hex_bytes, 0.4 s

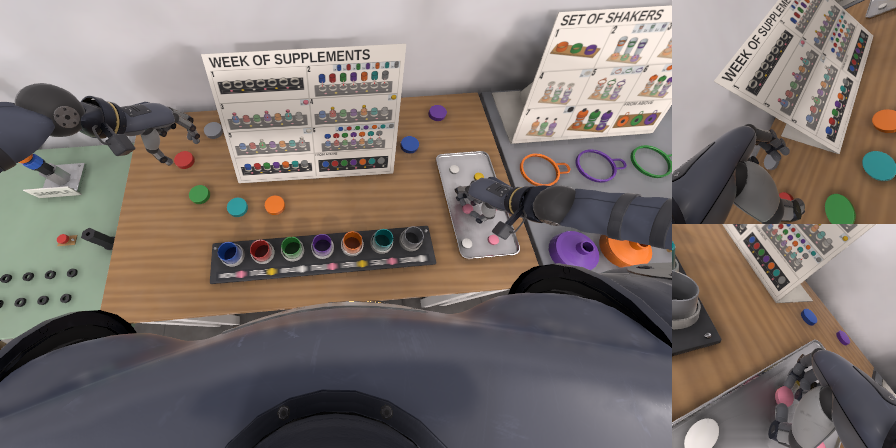R 337 665 298, 0 100 0, -55 0 84, 10, tips 17 29 106, 18 64 107, 6 44 70, -9 40 62, -21 39 56. L -345 521 382, 0 100 0, -57 0 -82, 58, tips 15 -10 124, 24 -83 126, 6 -83 125, -10 -40 66, -21 -39 60. Base. Head -6 69. Camera 673, 0 93 36, 100 0 0

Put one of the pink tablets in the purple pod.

A6F8CF609800800800EC880080080080C7F18008008017E87F480C7E47FC8047E4800800800800800800657800800800800800800800800800800800800800800800800800800800800
